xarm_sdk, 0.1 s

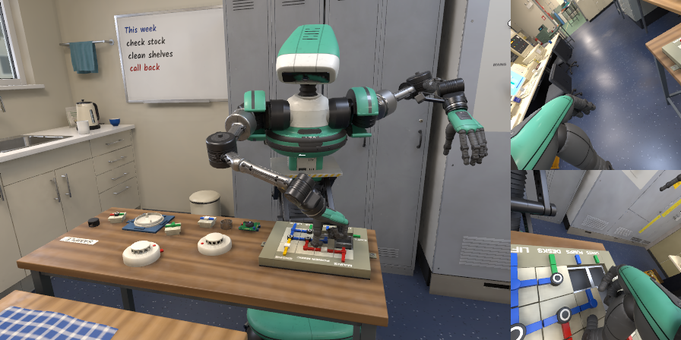R 504 -5 824, -1 3 -100, -49 87 4, 26, tips 16 19 106, 16 75 107, 6 44 72, -10 42 61, -22 40 56. L 374 401 1035, 0 1 -100, -100 1 0, 96, tips 15 12 123, 21 -106 124, 4 -106 125, -13 -107 122, -28 -104 102. Base. Camera 1335 -193 1287, -96 -1 -28, 0 100 -3
right.set_servo_cartesian([504.3, -5.3, 824.4, 178.0, 0.4, -150.7])
right.set_gripper_position(226)
right.move_thumb(15.9, 18.5, 106.2)
right.move_index(16.4, 74.5, 107.1)
right.move_middle(6.1, 43.6, 72.1)
right.move_ring(-9.9, 42.0, 60.9)
right.move_little(-21.8, 40.2, 56.4)
left.set_servo_cartesian([373.7, 401.4, 1035.0, -179.9, 0.5, -90.3])
left.set_gripper_position(850)
left.move_thumb(15.1, 12.0, 123.1)
left.move_index(21.1, -105.7, 124.2)
left.move_middle(4.0, -106.2, 125.3)
left.move_ring(-12.5, -106.9, 121.5)
left.move_little(-28.1, -104.4, 102.2)
base.move(0.0, 0.0, 0.0)

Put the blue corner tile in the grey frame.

right.set_servo_cartesian([504.9, -6.0, 822.9, 177.9, 0.4, -150.7])
right.set_gripper_position(182)
right.move_thumb(16.8, 21.2, 106.6)
right.move_index(16.5, 69.9, 107.4)
right.move_middle(6.6, 43.4, 74.5)
right.move_ring(-9.9, 40.0, 66.5)
right.move_little(-21.5, 38.9, 60.0)
left.set_servo_cartesian([374.1, 401.1, 1034.9, -179.9, 0.5, -90.3])
base.move(0.0, 0.1, 0.0)
